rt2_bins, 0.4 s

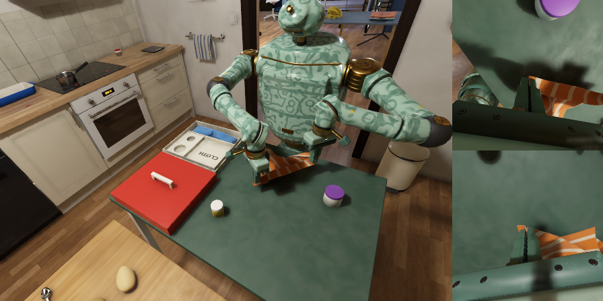R 549 31 69, 0 1 -100, -60 -80 -1, 3. L 372 181 85, 7 -6 -100, 82 -57 9, 2. Base. Camera 1042 295 681, -61 -47 -64, -55 83 -10

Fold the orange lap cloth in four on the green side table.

0 132 107 175 128 127 82 241 155 126 177 110 107 82 249 128 128 128
